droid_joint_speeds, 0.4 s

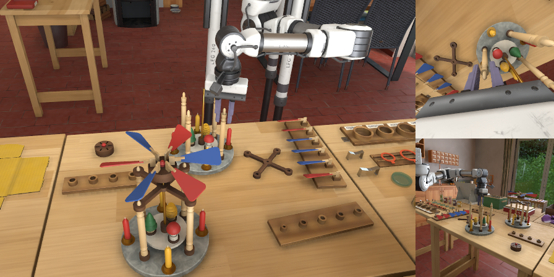R joints -44 98 82 122 79 92 -71, 624 -126 169, 0 0 -100, -15 -99 0, 23. Torso joints 654. Base. Camera 1451 -190 703, -80 2 -59, -1 100 5

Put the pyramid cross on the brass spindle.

[0.00, 0.02, -0.03, -0.01, -0.03, 0.02, 0.00, 0.77, 0.000, 0.000, 0.000, 0.000]
